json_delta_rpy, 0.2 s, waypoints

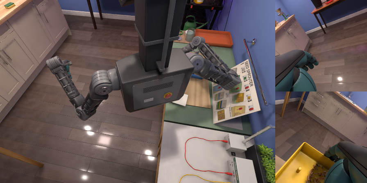R 338 -367 884, -2 1 -100, 45 89 0, 96, tips 16 -14 122, 21 110 122, 4 107 125, -12 107 121. L 438 486 930, 3 -8 -100, -100 -3 -3, 96, tips 15 24 117, 21 -116 117, 4 -118 119, -13 -118 115. Base. Camera -484 203 1775, 57 -15 -81, -27 -96 -2

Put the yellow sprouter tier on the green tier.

{"right": {"position": {"x": 0.0, "y": -0.1, "z": -2.1}, "grip": 0.97, "thumb": {"thumb_x": -4.6, "thumb_y": 15.0, "thumb_z": 2.0}, "index": {"index_x": -0.9, "index_y": -17.7, "index_z": 5.0}, "middle": {"middle_x": 0.4, "middle_y": -11.8, "middle_z": 1.0}, "ring": {"ring_x": 0.7, "ring_y": -8.7, "ring_z": 2.1}}, "left": {"position": {"x": -0.1, "y": 0.0, "z": 0.3}, "thumb": {"thumb_x": 0.0, "thumb_y": 0.2, "thumb_z": -0.1}, "middle": {"middle_x": 0.1, "middle_y": -0.3, "middle_z": -0.4}, "ring": {"ring_x": 0.1, "ring_y": -0.2, "ring_z": -0.1}}}
